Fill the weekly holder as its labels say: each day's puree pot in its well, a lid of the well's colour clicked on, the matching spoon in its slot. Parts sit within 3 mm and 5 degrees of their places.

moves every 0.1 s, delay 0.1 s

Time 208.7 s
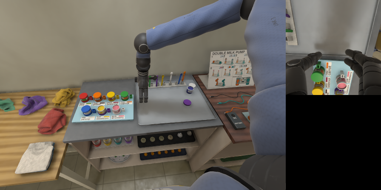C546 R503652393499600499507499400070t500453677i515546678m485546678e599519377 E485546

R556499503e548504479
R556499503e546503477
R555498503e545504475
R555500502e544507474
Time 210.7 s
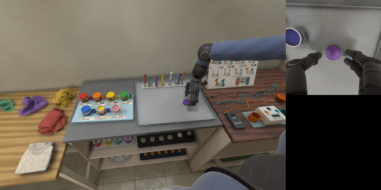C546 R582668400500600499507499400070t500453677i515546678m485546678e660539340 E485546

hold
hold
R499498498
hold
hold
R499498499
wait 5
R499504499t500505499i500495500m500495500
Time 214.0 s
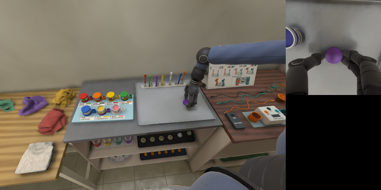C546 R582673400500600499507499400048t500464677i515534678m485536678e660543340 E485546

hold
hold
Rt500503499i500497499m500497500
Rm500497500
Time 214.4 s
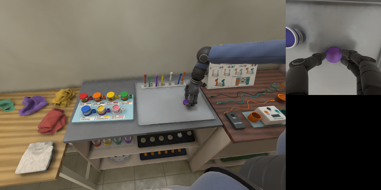C546 R582672400500600499507499400043t500468676i515532678m485534677e660543340 E485546

R499498499t500503501i500496500m500496501
Rt500493501i500506501m500505501
Rt500486501i500512501m500512501
Rt500485500m500512500
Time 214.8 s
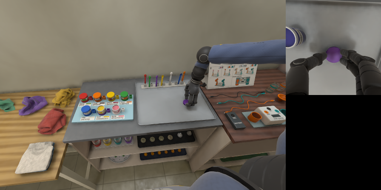C546 R582672400500600499507499400040t500469676i515530678m485532678e660543340 E485546

Rt500492500m500507500
Rt500498500m500502500
Rt500501500
Rm500499500
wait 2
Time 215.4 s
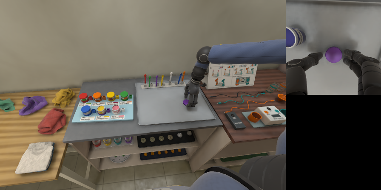C546 R582672400500600499507499400063t500456676i515541678m485542678e660543340 E485546

R499502498t500505500i500495500m500495500
R498504497
R499503498t500505500i500495500m500495500
Rt500505500i500494500m500494500
Rt500505500
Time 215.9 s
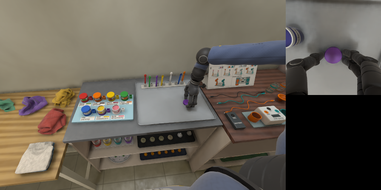C546 R581674399500600499507499400055t500461677i515538678m485538678e660544340 E485546

R499499499t500505500i500494500m500494500
Rt500501500i500499500m500498500
Rt500504499i500497499m500496499
hold
R499499499t500505499i500496499m500495499
R499498499
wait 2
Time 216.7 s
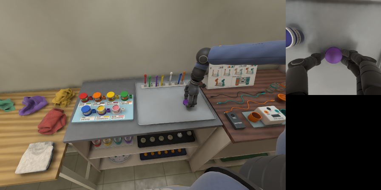C546 R581674399500600499507499400048t500464677i515534678m485535678e660544340 E485546

hold
R499497499
hold
R499495499
R499494499
hold
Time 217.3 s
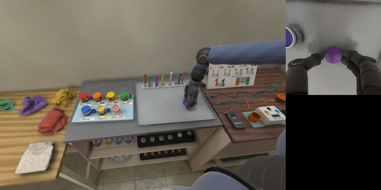C546 R581673399500600499507499400048t500464677i515534678m485535678e660544340 E485546

R500498498
hold
hold
R499489499
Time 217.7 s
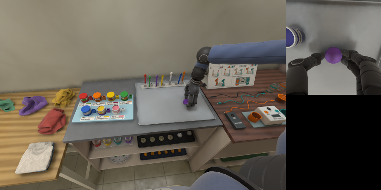C546 R581672399500600499507499400048t500464677i515534678m485535678e660543340 E485546

R497478499
R492468498
R486463496t500503499i500497499m500497499e496487502
R474462496t500503500i500497500e490483509
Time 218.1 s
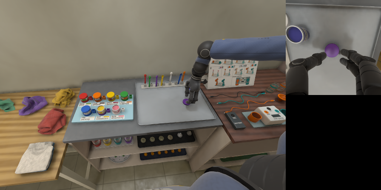C546 R579662399500600499507499400041t500468676i515531678m485531678e661541339 E485546

R463465494t500503501i500496501m500496501
R472478496t500503501m500497501
R489493497t500504500i500496500m500496500
Rt500505500i500495500m500495500
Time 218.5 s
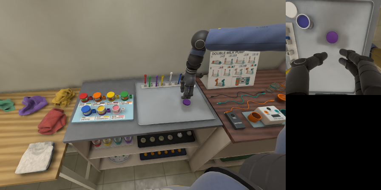C546 R569651398500600499507499400033t500471676i515527678m485528678e656535343 E485546

Rt500505500i500494500m500495500
Rt500504500i500495500m500495500
Rt500504500i500495500m500495500
Rt500504500i500495500m500495500
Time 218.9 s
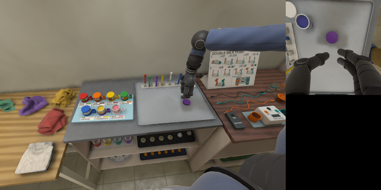C546 R569651397500600499507499400022t500477676i515521678m485522678e656535343 E485546

Rt500504500i500495500m500495500
Rt500504500i500495500m500495500
Rt500504500i500495500m500495500
Rt500504500i500495500m500495500
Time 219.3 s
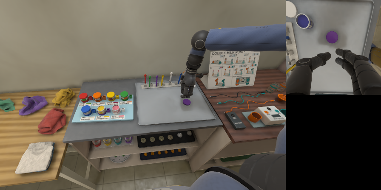C546 R569651398500600499507499400011t500482676i515515678m485516678e656535343 E485546

Rt500504500i500494500m500495500
Rt500504500i500494500m500495500
Rt500504500m500495500
R503498499t500493501i500510500m500508500
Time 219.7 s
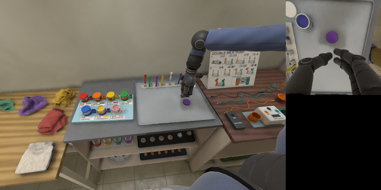C546 R569651398500600499507499400000t500487676i515509678m485511678e656535343 E485546

R510498501t500484501i500520500m500518500
R518501503t500476500i500524500m500521500
R525507505t500474499i500523500m500524500
R525514505t500480500i500521500m500521500
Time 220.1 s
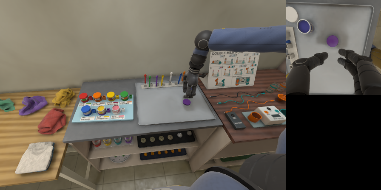C546 R575652399500600499507499400037t500468677i515528678m485527678e658536341 E485546

R518523503t500489500
R508526501e500508501
R503524500
R500517499
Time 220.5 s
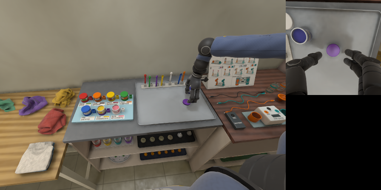C546 R581663401500600498507498400069t500453677i515545678m485545678e660540339 E485546

R500512498
R500507498
hold
hold
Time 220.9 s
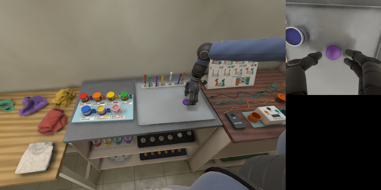C546 R581668401500600499508499400069t500453677i515545678m485545678e660542340 E485546

hold
hold
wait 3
R498504499t500505500i500495500m500495500
R498509499
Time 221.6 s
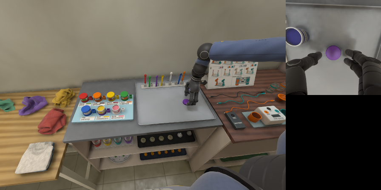C546 R581668401500600499507499400069t500453677i515545678m485545678e660542339 E485546

R499511499t500505500i500495500m500495500
R499510499t500506500i500495500m500495500
R499506499t500506500i500494500m500495500
R499502498t500506500i500494500m500495500
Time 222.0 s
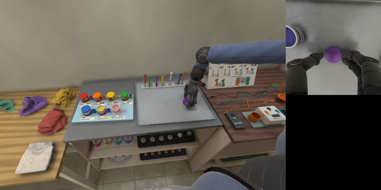C546 R581673401500600499507499400056t500460677i515539679m485539678e659544341 E485546

R499500498t500506500i500494500m500495500
Rt500506500i500494500m500494500
Rt500502499i500498499m500499499
Rt500505498i500497499m500497499
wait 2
